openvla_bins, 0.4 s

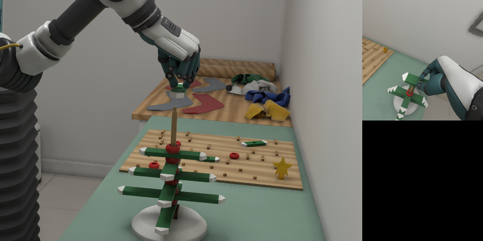R -4 -76 975, -1 81 59, 99 9 -10, 0, tips 15 38 124, 15 62 125, 7 45 63, -10 43 57, -22 41 51. Base. Camera 513, 5 -96 -27

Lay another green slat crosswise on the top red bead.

123 143 145 135 131 129 0 128 128 128 128 128 128 128 128 128 128 128 128 128 128 128 128 128 128
